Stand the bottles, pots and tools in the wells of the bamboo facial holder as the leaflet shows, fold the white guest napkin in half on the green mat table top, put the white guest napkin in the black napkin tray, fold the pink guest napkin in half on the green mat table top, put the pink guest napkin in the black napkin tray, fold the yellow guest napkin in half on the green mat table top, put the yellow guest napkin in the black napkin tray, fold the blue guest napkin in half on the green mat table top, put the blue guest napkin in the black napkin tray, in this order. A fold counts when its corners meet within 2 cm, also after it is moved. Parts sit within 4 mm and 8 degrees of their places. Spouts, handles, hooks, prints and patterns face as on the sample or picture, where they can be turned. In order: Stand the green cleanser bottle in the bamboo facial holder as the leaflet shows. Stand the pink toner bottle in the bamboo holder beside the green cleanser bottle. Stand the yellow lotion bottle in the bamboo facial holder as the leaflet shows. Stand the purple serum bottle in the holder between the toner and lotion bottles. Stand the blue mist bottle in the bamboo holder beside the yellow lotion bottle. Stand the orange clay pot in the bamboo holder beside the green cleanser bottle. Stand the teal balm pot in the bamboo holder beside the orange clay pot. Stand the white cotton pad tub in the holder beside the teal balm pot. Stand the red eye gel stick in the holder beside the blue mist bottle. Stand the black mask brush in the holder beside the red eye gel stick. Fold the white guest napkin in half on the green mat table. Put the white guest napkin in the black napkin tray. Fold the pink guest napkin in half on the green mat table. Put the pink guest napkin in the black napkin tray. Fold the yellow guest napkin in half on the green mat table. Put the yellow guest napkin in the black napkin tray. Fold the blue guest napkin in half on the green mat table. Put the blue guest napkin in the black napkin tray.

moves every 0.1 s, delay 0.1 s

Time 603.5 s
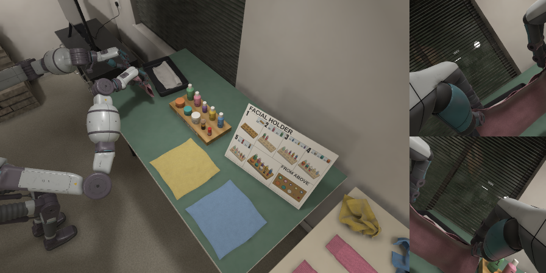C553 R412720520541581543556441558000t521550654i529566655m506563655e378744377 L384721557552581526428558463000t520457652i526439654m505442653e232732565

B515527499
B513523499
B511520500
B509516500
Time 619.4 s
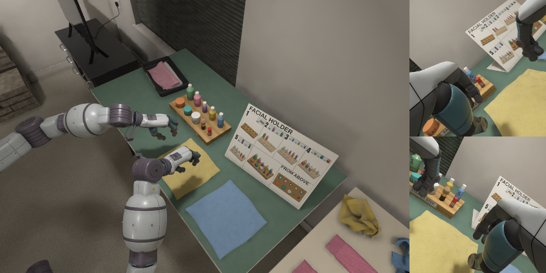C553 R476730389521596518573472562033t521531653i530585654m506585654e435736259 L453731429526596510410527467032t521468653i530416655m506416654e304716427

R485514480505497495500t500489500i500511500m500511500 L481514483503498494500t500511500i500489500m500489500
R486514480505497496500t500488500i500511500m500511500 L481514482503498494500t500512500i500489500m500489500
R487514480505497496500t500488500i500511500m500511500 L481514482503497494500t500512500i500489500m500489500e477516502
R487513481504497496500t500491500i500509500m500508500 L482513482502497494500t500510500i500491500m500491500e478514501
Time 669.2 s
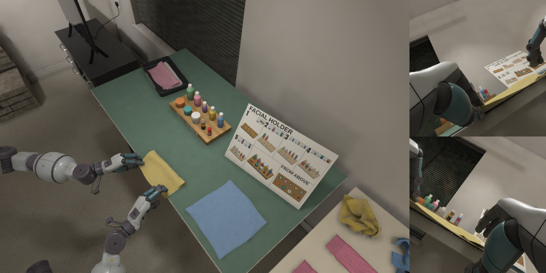C553 R445762369558552562536415538068t521514653i530602655m506602655e386795218 L415760409580553529450585483000t521450654i528433656m506440654e247756417

R504501512t500511500i500489500m500489500 L496501506500502500500
R503501510t500508500i500495500m500495500 L495500506500502500500
R502500508t500502500i500495500m500495500 L495499506500502500500
R502500506t500502500i500497500 L496500506500502500500
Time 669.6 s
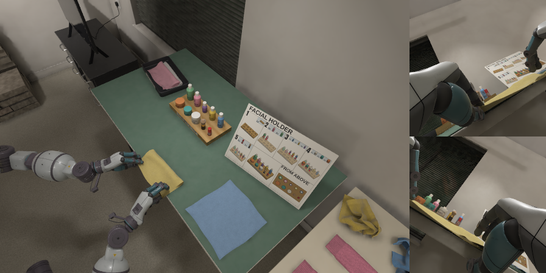C553 R446762374558552562536415538047t521525653i530592655m506592655e386795223 L414760411580553527449585484000t521450654i528433656m506440654e244755417

R501500504t500503499i500495499m500497499 L497500505500502500500
R500500503t501500500i500499500m500499500 L497500504
R500500502t500502500i500498500m500499500 L498499503500501500500
Rt500500501i500501500m500500501 L499500501
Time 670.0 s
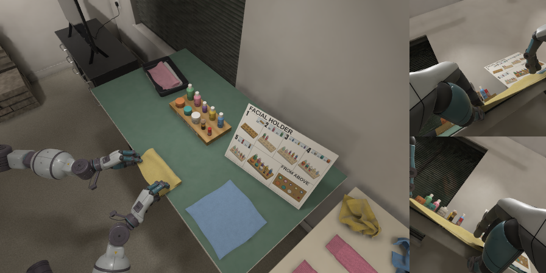C553 R447762376558552562536415538042t522527653i530589654m506589654e386795224 L412760413581553525449585485000t521450654i528433656m506440654e242754417

R499499501
R498499499i500501500
R497500498m500500499 L500500500
Rt500500499
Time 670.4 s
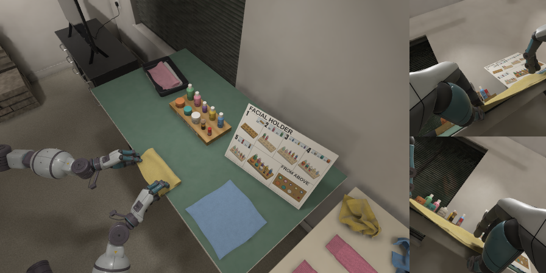C553 R446762376558552562536415538042t521527654i530589654m506589655e386795224 L412760413581553525449585485000t521450654i528433656m506440654e242754417

hold
hold
hold
R499500500t500501500i500498500m500499500
R498499500t500504500i500495500m500496500
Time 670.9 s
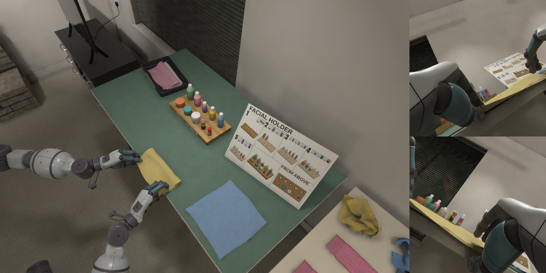C553 R446762375558552562536415538042t521527653i530589655m506589654e386795224 L412760413581553525449585485000t521450654i528433656m506440654e242754417

R498498500
R498498500t500504500i500495500m500496500
R498499499t500503500i500495500m500496500
Rt500503500i500495500m500496500
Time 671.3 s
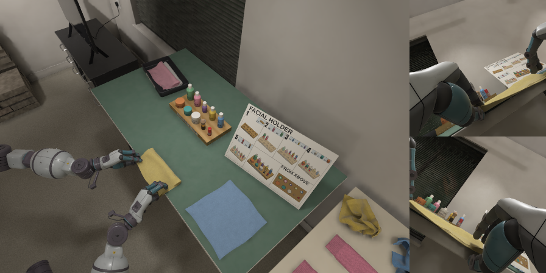C553 R445761375558552562536415538033t522531653i530584655m506585654e386796224 L412760413581553525449585485000t521450654i528433656m506440654e242754417

R499499499t500503500i500495500m500496500
R499499499t500503500i500495500m500496500
R499499499t500503500i500495500m500496500
R499499499t500503500i500495500m500496500
